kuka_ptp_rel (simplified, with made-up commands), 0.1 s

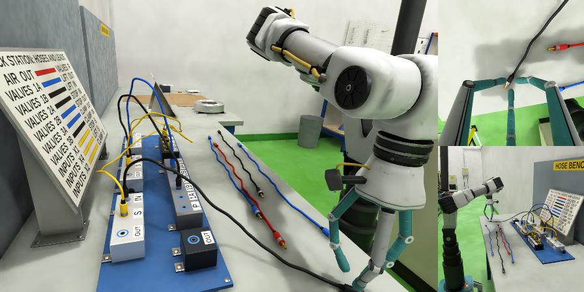R joints 114 -21 -106 72 -66 75 39, 367 314 42, 0 0 -100, -66 -75 0, 24, tips 0 -19 200, 16 9 199, -16 9 199. Torso joints 275. Base. Camera 682 523 354, -29 -89 -35, -96 29 6

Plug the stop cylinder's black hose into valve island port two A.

PTP_REL {A1 -0.35, A2 -0.31, A3 -0.27, A4 -0.20, A5 -0.19, A6 -0.26, A7 0.09}
GRIP(27.4)
